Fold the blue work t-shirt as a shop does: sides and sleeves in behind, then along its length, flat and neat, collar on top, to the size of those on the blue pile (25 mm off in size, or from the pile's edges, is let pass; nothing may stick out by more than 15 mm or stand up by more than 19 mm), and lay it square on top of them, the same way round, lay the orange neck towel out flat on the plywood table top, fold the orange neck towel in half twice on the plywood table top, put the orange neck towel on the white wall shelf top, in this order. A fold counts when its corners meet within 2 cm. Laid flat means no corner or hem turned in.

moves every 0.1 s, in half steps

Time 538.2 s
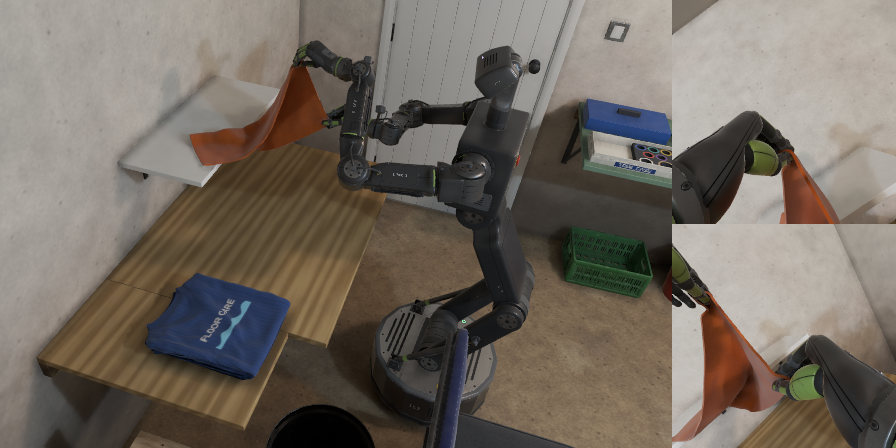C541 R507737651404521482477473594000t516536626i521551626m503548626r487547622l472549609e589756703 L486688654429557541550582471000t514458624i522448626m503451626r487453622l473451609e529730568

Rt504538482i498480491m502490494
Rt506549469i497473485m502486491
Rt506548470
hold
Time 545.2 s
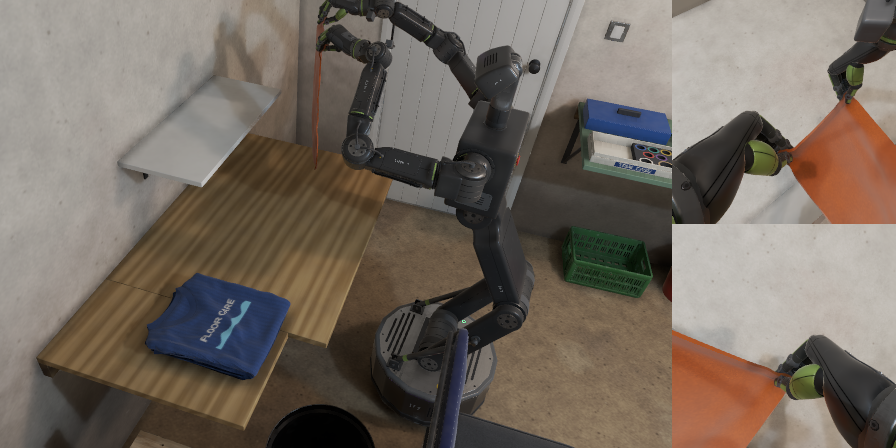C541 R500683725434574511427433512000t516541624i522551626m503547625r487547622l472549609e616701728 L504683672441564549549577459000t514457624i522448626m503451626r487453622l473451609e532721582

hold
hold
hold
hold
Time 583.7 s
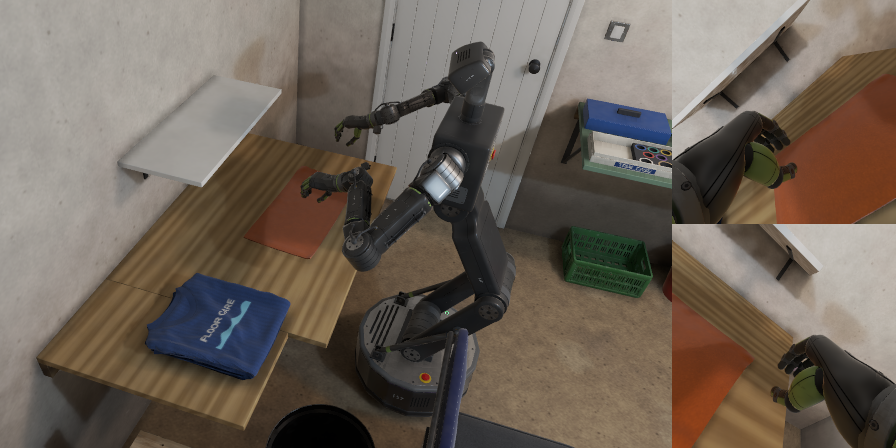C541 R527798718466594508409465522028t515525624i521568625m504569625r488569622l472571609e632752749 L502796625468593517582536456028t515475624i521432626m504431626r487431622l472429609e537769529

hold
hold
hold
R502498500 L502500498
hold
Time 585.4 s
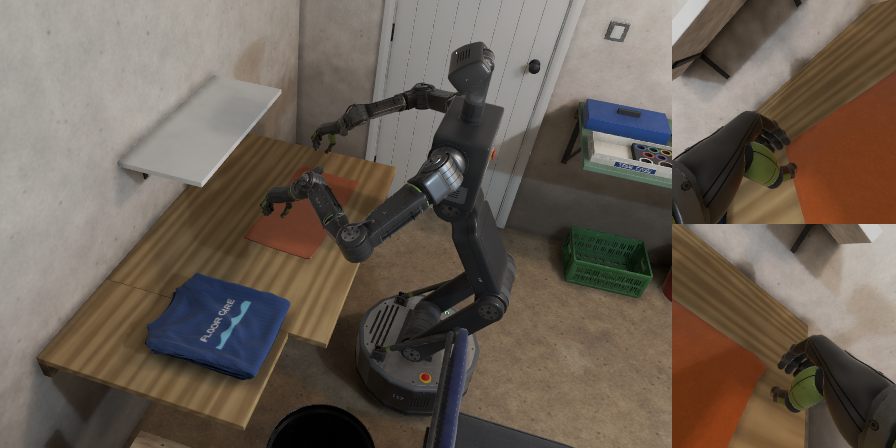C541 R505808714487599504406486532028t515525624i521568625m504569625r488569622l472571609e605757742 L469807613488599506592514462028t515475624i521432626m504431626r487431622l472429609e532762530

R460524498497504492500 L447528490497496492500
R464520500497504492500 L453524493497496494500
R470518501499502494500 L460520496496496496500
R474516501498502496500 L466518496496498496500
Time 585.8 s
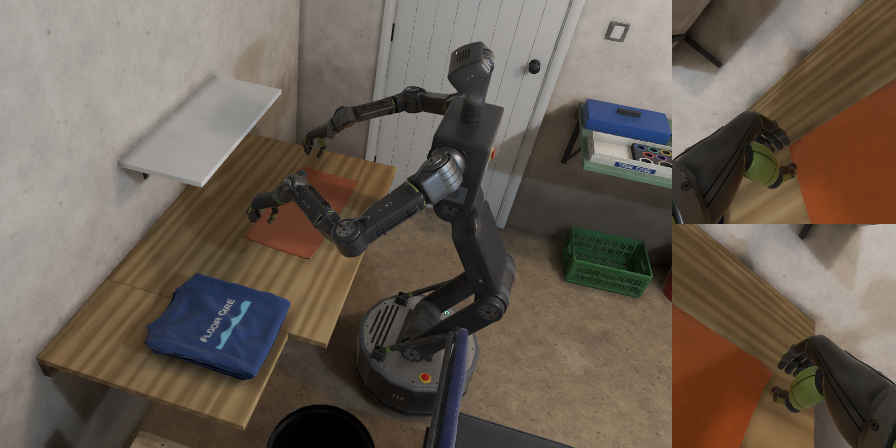C541 R497813714493600503406493534028t515525624i521568625m504569625r488569622l472571609e596759737 L459813612493600503593507464028t515475624i521432626m504431626r487431622l472429609e529764537

R480512502498502496500 L472514497498498496500
R484508500 L478510500498498498500
R492504499500502498500
L500500500500500500500
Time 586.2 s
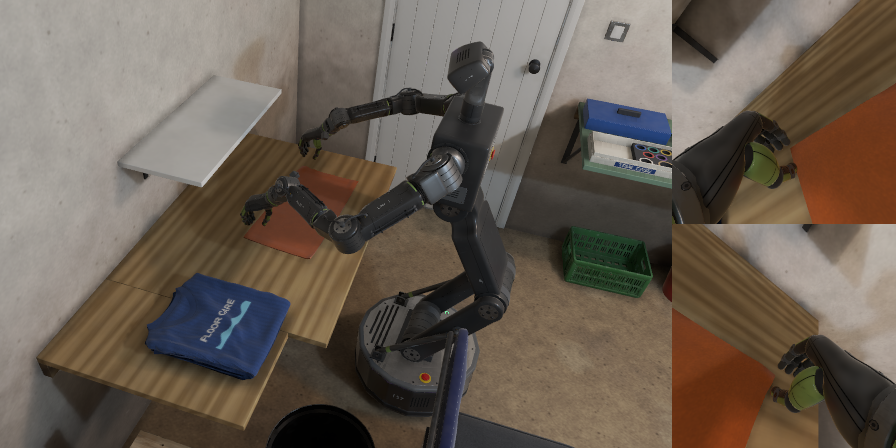C541 R494815714496600502407495535028t515525624i521568625m504569625r488569622l472571609e592760734 L455815611495600502593505465028t515475624i521432626m504431626r487431622l472429609e527764541

hold
hold
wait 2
L502496502
hold
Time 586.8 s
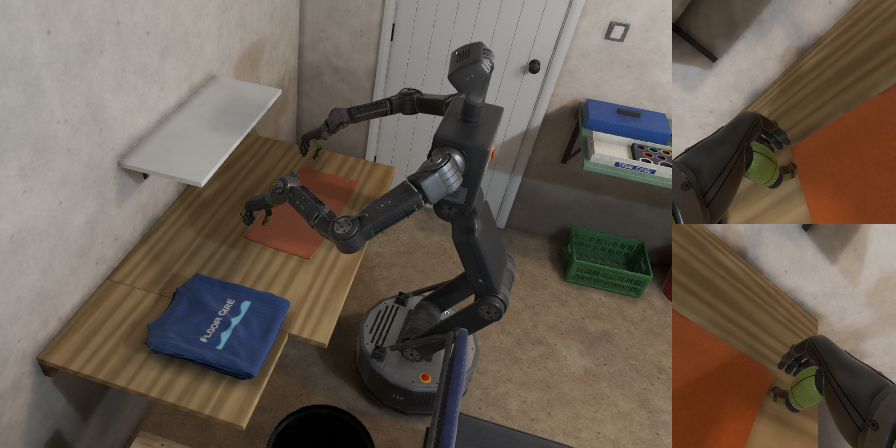C541 R494814714495600502407495535028t515525624i521568625m504569625r488569622l472571609e592759734 L455815611495600502594505465028t515475624i521432626m504431626r487431622l472429609e527764541

hold
hold
R496504502 L496502500498500498500
R490510503498500498500 L488510501
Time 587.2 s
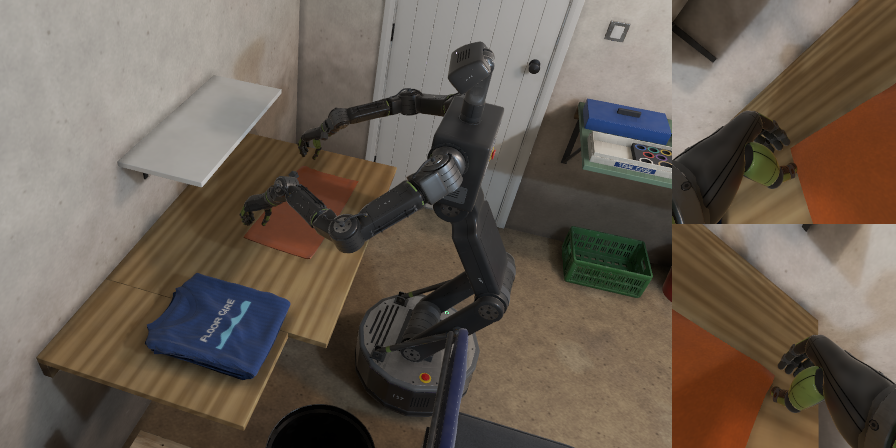C541 R493815715496600502407495535028t515525624i521568625m504569625r488569622l472571609e591760734 L454815611496600501594504465028t515475624i521432626m504431626r487431622l472429609e527764541

R483520504496500496500 L481518504498500496500
R481524508497500494500 L477524504499502494500
R483528506497502494500 L479528504497502494500
R485528506499502494500 L484530502497502494500
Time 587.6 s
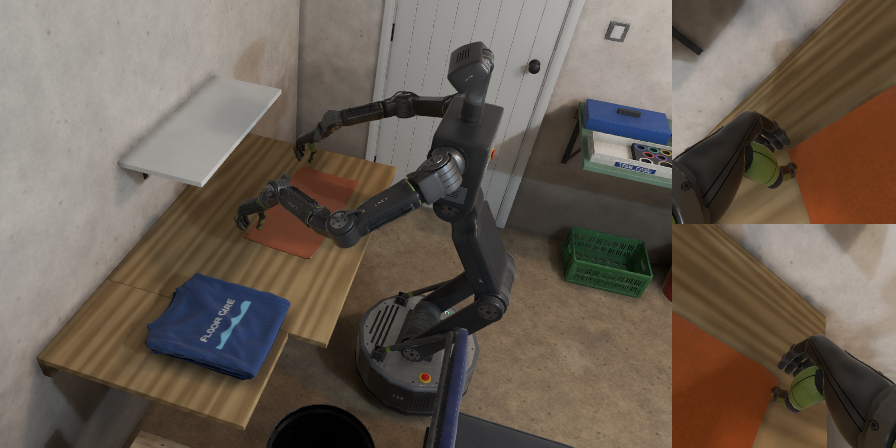C541 R489821716501600499407501536028t515525624i521568625m504569625r488569622l472571609e587761729 L449821612501600500593499464028t515475624i521432626m504431626r487431622l472429609e525765547

R489530505498500496500 L488530503496500496500
R492530503498500496500 L492530501496500496500
R496526504498500496500 L496524504498500496500
R498518500498500498500 L498518502
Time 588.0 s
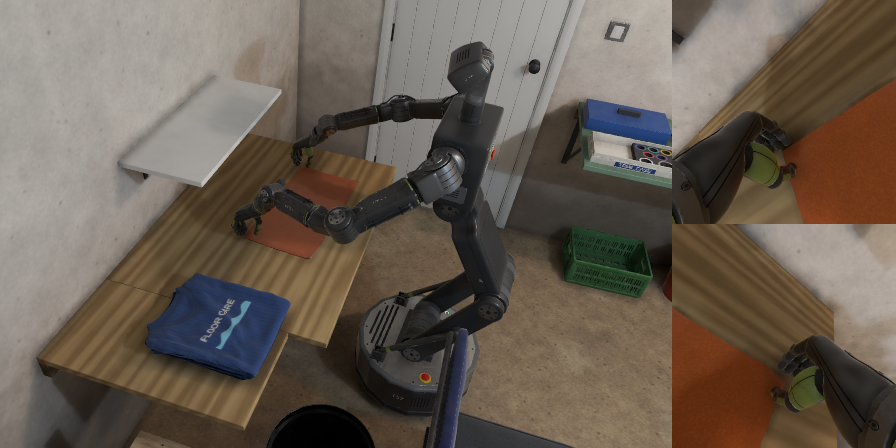C541 R487828717504600498407505536028t515525624i521568625m504569625r488569622l472571609e583763725 L447828613505600498593495464028t515475624i521432626m504431626r487431622l472429609e524766553

R500508500 L500508500500500500500
R502500500500500500500
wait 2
R502498500
hold
L502498500
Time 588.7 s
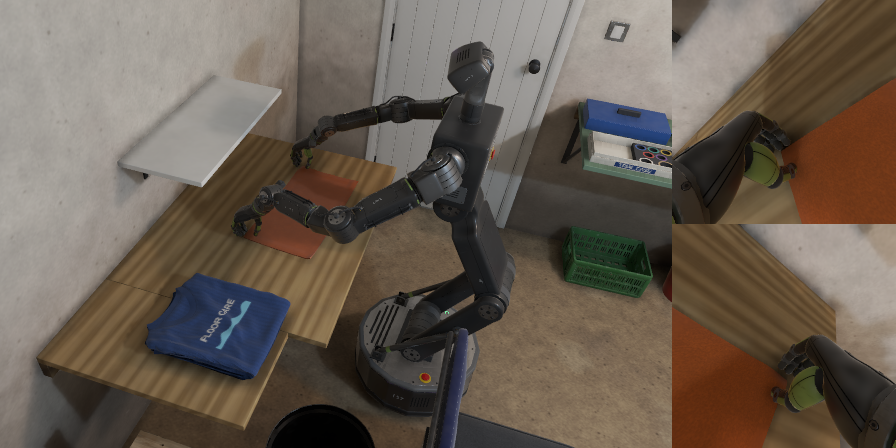C541 R487829717504600498407505536028t515525624i521568625m504569625r488569622l472571609e582763724 L447829613505600498593495464028t515475624i521432626m504431626r487431622l472429609e524767554

R502500500 L502500500
R504502500 L504502500
R504504498 L504504500
R502504498 L504504500
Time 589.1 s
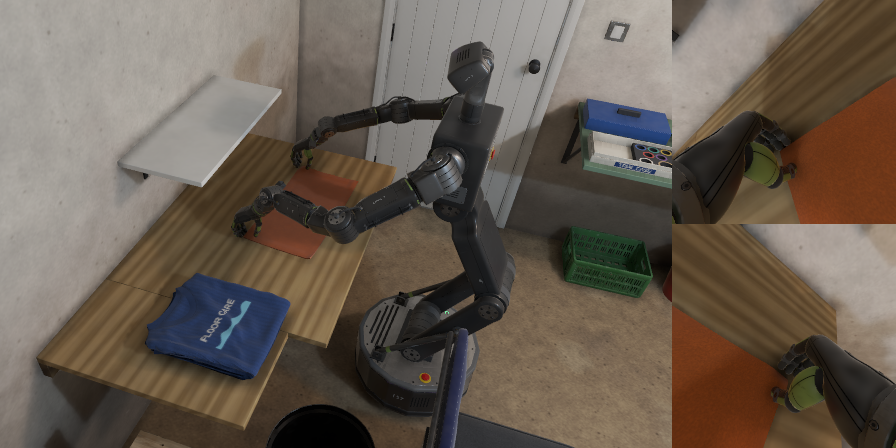C541 R487830717504600498407505536028t515525624i521568625m504569625r488569622l472571609e582764724 L447830613505600498593495464028t515475624i521432626m504431626r487431622l472429609e524767554

R502504498 L502502500
R504502500 L502502500
R504502500 L504502500
R502504500 L504504500
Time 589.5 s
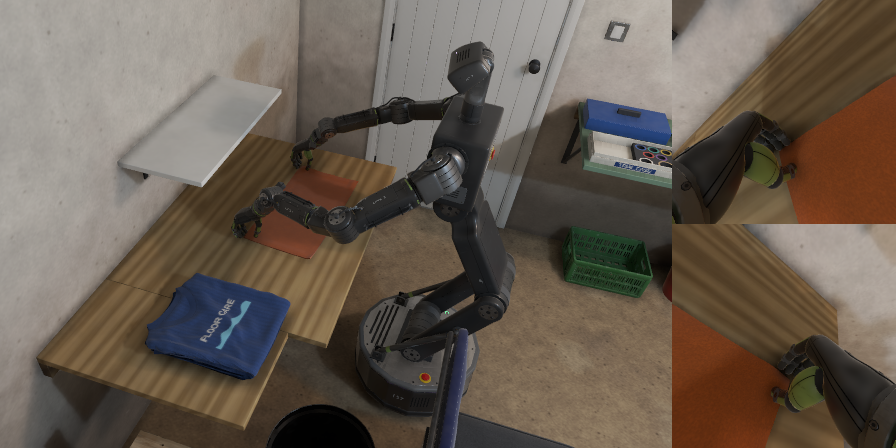C541 R487831717504600498407505536028t515525624i521568625m504569625r488569622l472571609e582764724 L447831613504600498593495464028t515475624i521432626m504431626r487431622l472429609e524768555

R502504500
R504504500
R504504498
hold
Lt500499500m500501499
hold
Li500499500
L504502498t501499500
R504506500500500498500 L504504498498500498500i501498500m500499501
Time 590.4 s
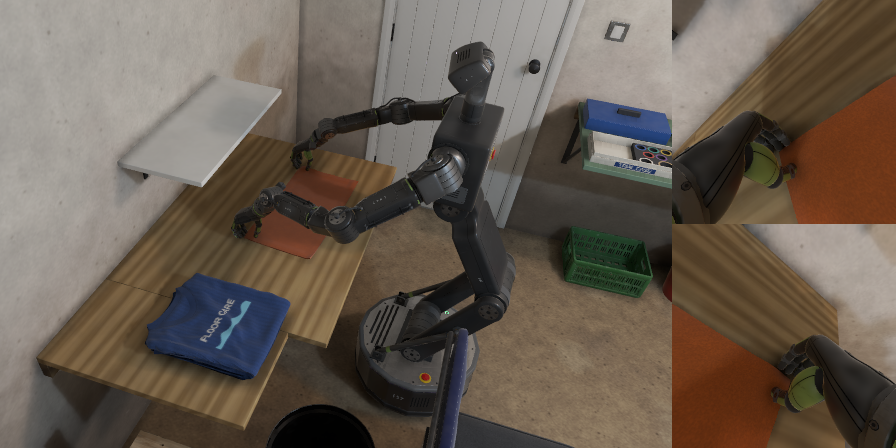C541 R487831717504600498407504536028t515525624i521568625m504569625r488569622l472571609e582765723 L447831613504600498593495464027t515475624i521432625m504432625r487431622l472429609e524768555

L502504500497500494500
L502506500497500494500
R504506500498500496500 L502508500497500494500i500499500
R504508498t500501501 L504508500497500494500
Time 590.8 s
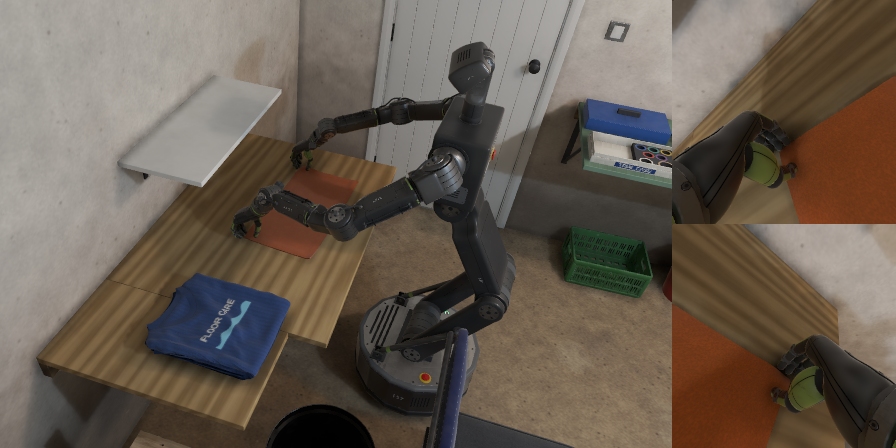C541 R487831717505600497407505536028t515525624i521568625m504569625r488569622l472571609e582764723 L446831613508600497593492464027t515475624i521432625m504432625r487431622l472429609e523767557

hold
R504508498 L506506499i500498501m500499500
Rt500501500i501501500
Li500498501
R504506498
Rt500501499m499500500
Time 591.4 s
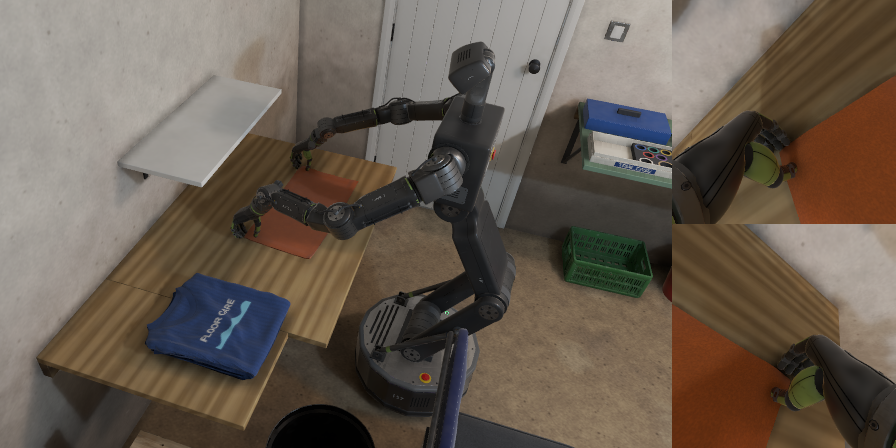C541 R486831717506600497407506536028t515525625i521568625m504568625r488569622l472571609e581764722 L446831613509600496593490464027t515474624i521432625m504431625r487431622l472429609e523767558

hold
Ri500501501
Li500497501
Rt500501500
R506506499t500505500i500495500m501495500r500495500l500495500 Lt500495500i500503501m500505500r500505500l500505500
R508506499 L508506497i500504500
R510506497500500496500t500505500i500494500m500495500r500494500l500495500 L511506495498500496500i500505500m500505500r500505500l500505500
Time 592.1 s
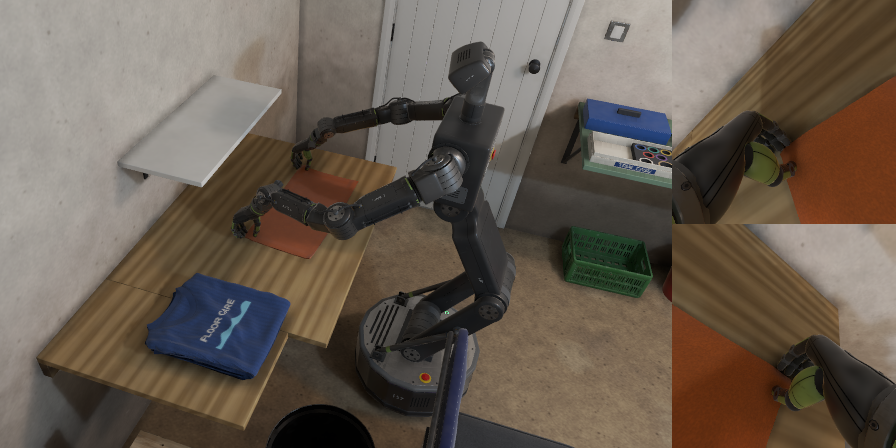C541 R487831717505600497407506536022t515528624i521566626m504565625r488565622l472567609e582764723 L447831613509600496593490464022t515471624i521434626m504435625r487434622l472433609e523767558

R512506497t500504500i500494500m500495500r500494500l501495500 L511506495t500496500i500506500m500505500r500505500l501506500
R512506497498500496500t500504500i500494500m500495500r500494500l501495500 L511506495498500496500t500496500m500505500r500505500l501506500
R512506497499500494500t500504500i500493500m500495500r500494500l500495500 L513506495t499496500i500505500m500505500r500505500l500506500
R512506497499500494500t500504500i500493500m500495500r500494500l500496500 L513504495496500496500t499496500i500506500m500505500r500505500l500506500
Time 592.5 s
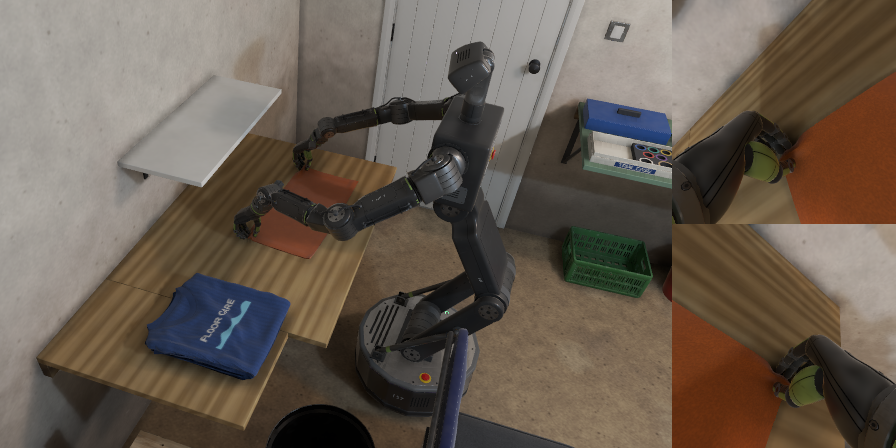C541 R488831716507600496407508536011t515533624i521559626m504559626r488558622l473561609e582764723 L448831612511599496593489464011t515467624i521440625m504440625r487440622l473440609e523767557

R510506497499500494500t500504500i500493500m500495500r500494500l500496500 L511504495497500494500t500496500m500505500r500505500l500505500
R510506497497500492500t500504500i500492499m500494500r500494500l500495500 L508504497497500494500t500495500i500505500m500505500r500506500l500506500
R510506497497500492500t500504500i500492498m500494499r500494500l500495500 L510504497497500494500t500495500i500505500m500505500r500506500l500506500
R510506497499498492500t500505500i499492498m500494500r500494499l500495500 L511506495497500494500t500495500i500506500m500506500r500506500l500506500
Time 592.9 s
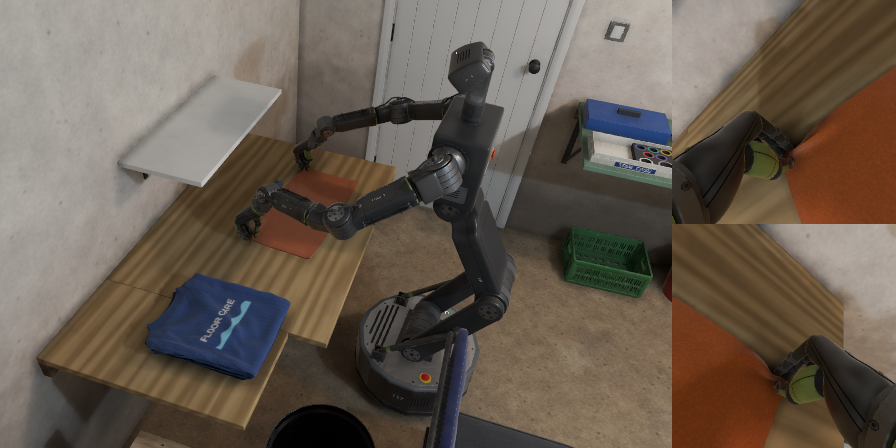C541 R489831716512599494408513536003t515536625i522554626m504553626r488551622l472556609e581764723 L449831612514599494592485464003t515463625i521445626m504446626r487447622l472447610e523766558

R510506497499500494500t500501500i499496499m500494500l500495500 L509506495t500493499m500506499r500506500
R508506497498500496500t500504499m500498499l500495500 L508506497498500496500t500498499i500501499m500507499
Rt502522492i498486495m501493496 L506506497t502478492i499513495m501507496
R506504501t504538482i498478490m501490494 Lt505462482i498521490m502511493
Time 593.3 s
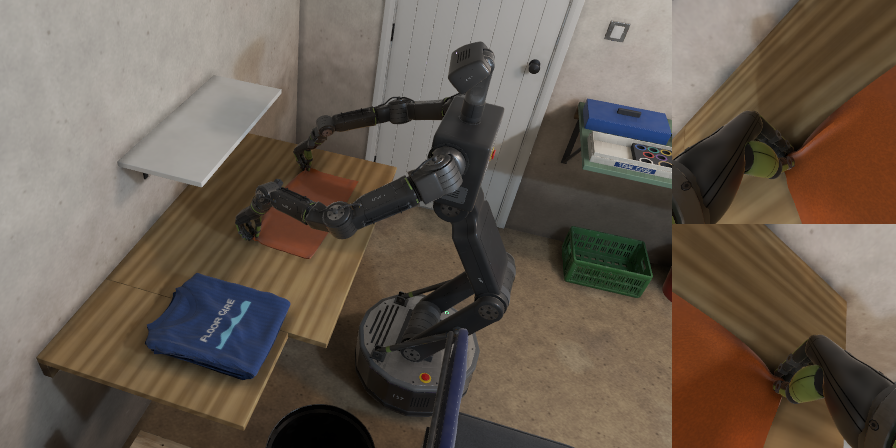C541 R490831715514599494408515536001t515536625i521552626m504551626r488547621l472550609e581764722 L450831612517598494592482464001t514465625i521448626m503449627r487453622l472451610e523766558

R506504501500500498500t507548472i497472485m501486492 Lt507450471i497527486m502514491
hold
hold
R504506500t506545472 L504506498
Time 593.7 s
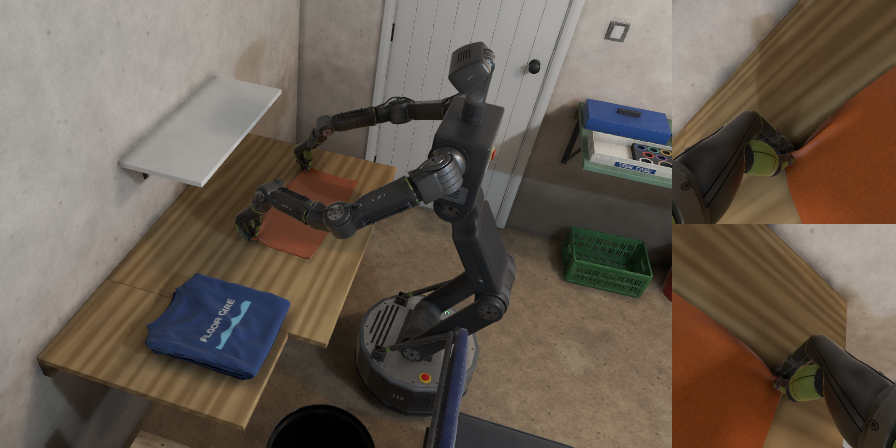C541 R490831715515599494408516536000t516538625i522552626m506551626r488547621l472549609e580763722 L450830612517598494592482464000t515461625i522447627m503450625r487453622l472451610e523766558

Rt506546472 Li496529485
Rm499485492
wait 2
Ri496471485
R506504501 L506504497
R508500499 L508500497
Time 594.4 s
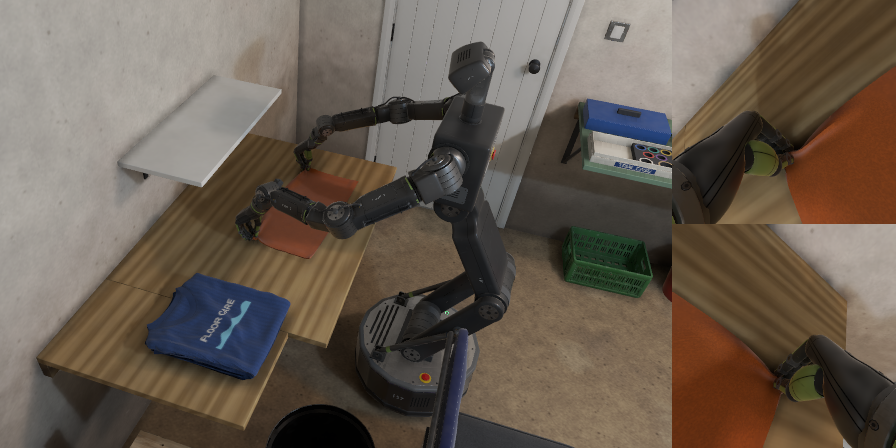C541 R490831715515599494408516536000t516538625i522552626m505550626r488547621l472549609e580763722 L450830612517598494592482464000t515460625i522447627m503450625r487453622l472451610e523766558

R510494499 L511494495
R512488497 L513488495
R512480497500500498500 L513482493
R513476495 L513476493
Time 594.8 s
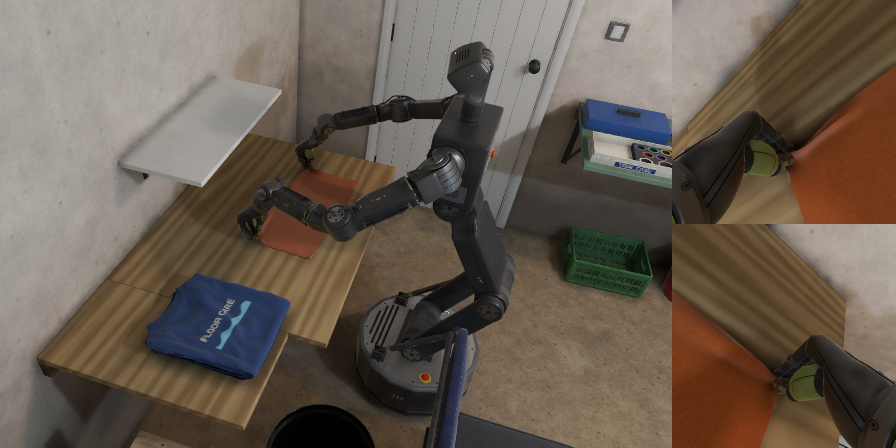C541 R492828715516599494408517536000t516538625i522552626m505550626r488547621l472549609e582763724 L452828611517598493592482465000t515460625i522446627m503450625r487453622l472451610e523766555

R515474496 L515474494
R517472496 L517472494500502502500
R517470496 L519470494
R519468494502500502500 L519468492502500504500
